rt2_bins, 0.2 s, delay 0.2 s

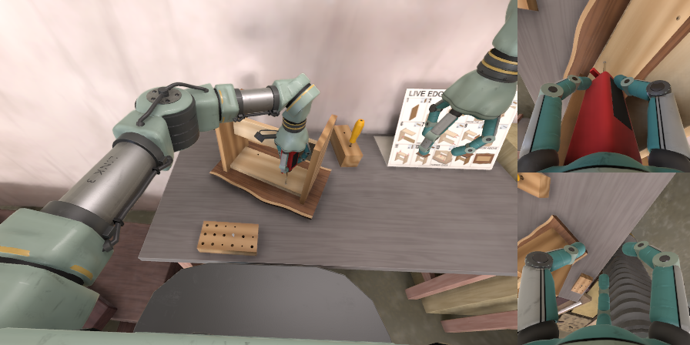R 453 -373 1217, 0 0 -100, -100 0 0, 60, tips 0 -38 147, 33 19 146, -32 19 146. L 555 -76 1033, 5 -1 -100, 82 57 4, 39, tips 0 24 145, 19 -17 145, -31 -9 146. Base. Head 2 50. Camera 101 0 1529, 64 2 -77, 3 -100 0

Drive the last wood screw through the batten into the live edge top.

0 128 128 128 128 128 128 147 128 128 128 128 128 128 128 128 128 128 128 134 128 128 128 212 128 128 128 128 128 128 128 128 128 128 128 128 128 128
